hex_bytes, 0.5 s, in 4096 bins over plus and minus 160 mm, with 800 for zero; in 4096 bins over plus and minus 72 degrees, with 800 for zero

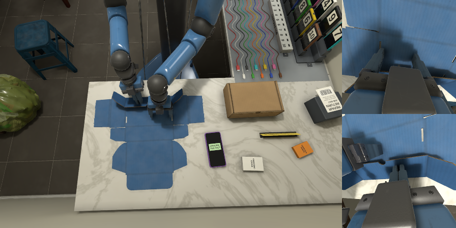R -158 822 334, 18 91 -37, -98 16 -8, 6. L -54 840 271, 0 98 -19, -100 0 -2, 80. Base. Camera 857, -1 95 31, 100 1 0

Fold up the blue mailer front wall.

800800800800800800E8A800800800800800800262800800800
